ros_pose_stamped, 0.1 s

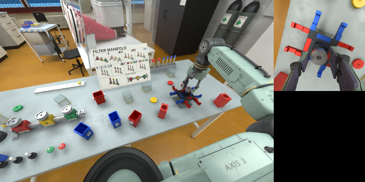R 548 -455 134, 0 0 -100, 93 38 0, 46. Base. Head -17 46. Camera 233 -24 549, 67 -20 -72, -29 -96 0
pose: {position: {x: 0.5484, y: -0.4546, z: 0.1345}, orientation: {x: -0.558, y: -0.830, z: -0.001, w: 0.002}}
gripper: {position: 0.0456}
base: {forward: 0.0000, left: 0.0000, turn_left: 0.000}
head: {pan: -0.298, tilt: 0.801}

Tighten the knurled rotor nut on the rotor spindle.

pose: {position: {x: 0.5485, y: -0.4539, z: 0.1339}, orientation: {x: -0.341, y: -0.940, z: 0.003, w: 0.001}}
head: {pan: -0.297, tilt: 0.801}
